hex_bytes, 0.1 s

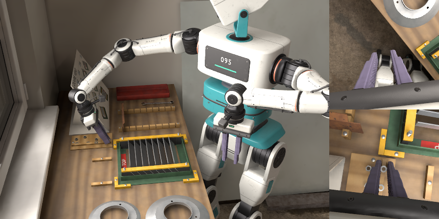R -275 1108 1560, 40 92 5, 12 0 -99, 15. L 226 917 1172, 0 100 1, -90 0 43, 31. Base. Camera 1135, 0 52 85, 100 1 0

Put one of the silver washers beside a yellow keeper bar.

80F8007DD800800800FF5800800800800800800C2A800800800
